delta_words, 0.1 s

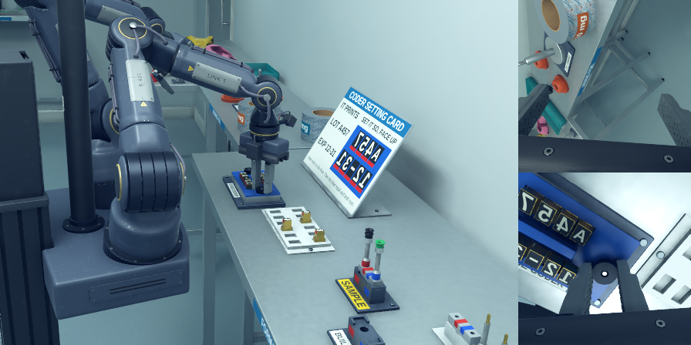R 30 558 1378, 0 100 0, 78 0 -62, 24. L -198 394 1793, 34 71 62, -62 66 -42, 110. Base. Camera 602, 1 36 93, 100 -4 0

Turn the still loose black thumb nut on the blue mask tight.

R down 1 near 2 tipaway 0 open 15 L right 0 tipaway 0
